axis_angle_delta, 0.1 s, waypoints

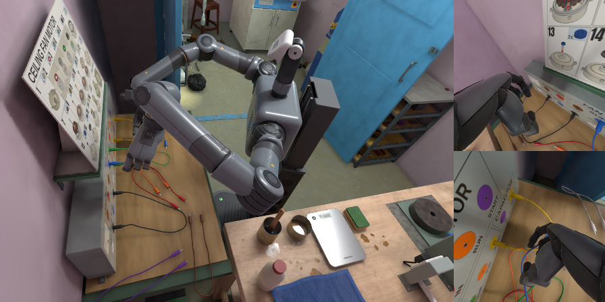R 618 53 99, 14 65 -75, 15 -76 -63, 18, tips 17 22 108, 26 70 109, 6 44 75, -13 41 66. L 474 373 343, 21 -15 -96, -6 -99 14, 18, tips 17 -22 108, 26 -70 109, 6 -44 75, -13 -40 67. Base. Camera 258 825 951, -5 -67 -74, -98 -9 16

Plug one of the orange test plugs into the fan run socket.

right position: -2.3 1.8 1.3; rotation: -0.58 -0.34 0.74 13.5; gripper: 1.9; thumb: 0.0 0.0 0.1; index: 0.0 0.0 0.0; middle: 0.0 0.0 0.0; ring: 0.0 0.0 0.0
left position: 0.0 0.0 0.0; rotation: 0.57 -0.66 -0.49 0.3; gripper: 1.8; thumb: 0.0 0.0 0.1; index: 0.0 0.0 0.0; middle: 0.0 0.0 0.0; ring: 0.0 0.0 0.0
base: 0.0 0.0 0.0
